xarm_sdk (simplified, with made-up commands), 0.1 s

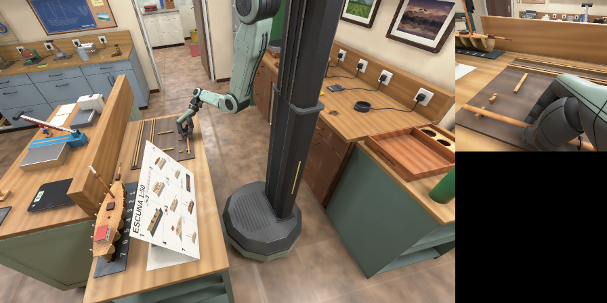R 400 -276 32, 4 53 -85, 100 -7 0, 0, tips 20 43 149, 22 67 150, 8 52 88, -13 49 78. Base. Camera 373 736 796, -15 -72 -68, -96 27 -7
arm.set_servo_cartesian([399.5, -275.6, 31.8, -179.8, -31.8, 85.8])
arm.set_gripper_position(0)
arm.move_thumb(19.6, 43.2, 148.5)
arm.move_index(21.7, 67.3, 150.4)
arm.move_middle(7.9, 52.4, 88.1)
arm.move_ring(-13.3, 48.7, 78.1)
base.move(0.0, 0.0, 0.0)

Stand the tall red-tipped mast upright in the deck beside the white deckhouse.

arm.set_servo_cartesian([399.5, -275.8, 35.7, -179.8, -31.8, 85.8])
arm.move_thumb(20.6, 58.0, 143.7)
arm.move_index(24.6, 50.6, 144.5)
arm.move_middle(7.9, 52.4, 84.2)
arm.move_ring(-13.2, 48.4, 75.1)
